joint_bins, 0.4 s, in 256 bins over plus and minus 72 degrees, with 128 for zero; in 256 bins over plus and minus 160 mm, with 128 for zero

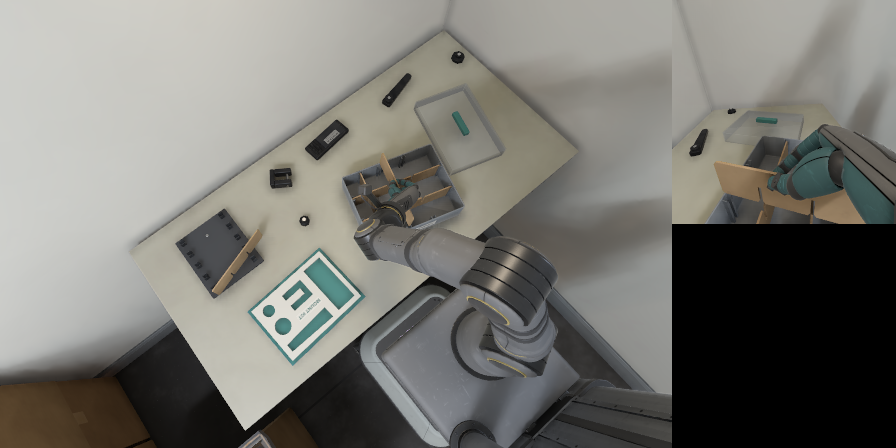R joints -24 18 -10 132 105 -55 25, 442 -79 123, 68 -27 -68, -39 -92 -2, 0, tips 13 35 105, 13 46 106, 6 37 54. Torso joints 537. Base. Camera 218 245 992, 26 -17 -95, -62 -78 -3

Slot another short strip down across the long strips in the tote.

127 130 128 128 126 127 129 0 128 128 128 128 128 128 128 128 128 128 128 128 128
